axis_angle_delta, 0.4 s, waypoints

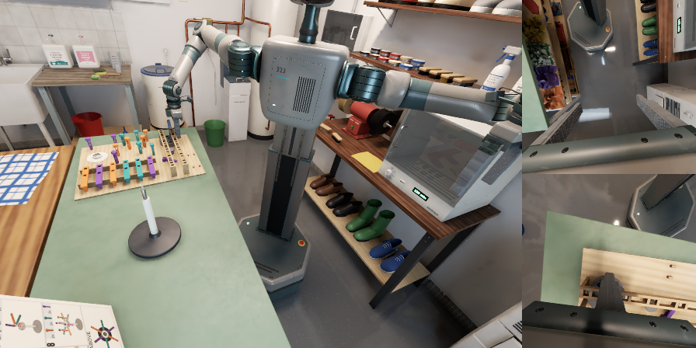R 55 -609 925, 0 0 -100, 67 74 0, 0. L 360 552 1265, 0 0 -100, -71 71 0, 128. Base. Camera 1000 183 1595, -76 -23 -60, -36 93 10

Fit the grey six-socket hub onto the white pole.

right position: -1.0 1.6 -0.2; rotation: 0.58 -0.49 0.66 0.5; gripper: 0.0
left position: 0.0 -0.1 0.0; rotation: 0.41 -0.91 0.05 0.1
base: 0.0 0.0 0.0
